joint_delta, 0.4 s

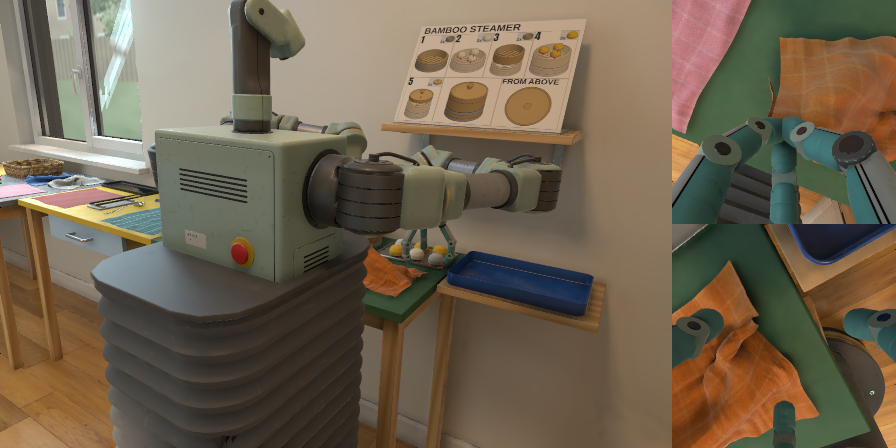R joints 88 32 -89 103 -133 106 7, 523 -129 85, 14 0 -99, -85 -51 -12, 89, tips 0 -53 147, 45 26 147, -46 27 146. L joints 100 26 -99 100 -114 101 12, 492 95 124, 0 0 -100, 87 -49 0, 0, tips 0 5 147, 3 -4 148, -11 -6 147. Torso joints 290. Base. Camera -543 -534 484, 81 52 -28, 55 -84 3

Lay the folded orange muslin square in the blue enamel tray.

R488488487529457494546495t500503500i498499500m502498500 L486506496513490489513548t500469476i462524460m537521465 B500500500
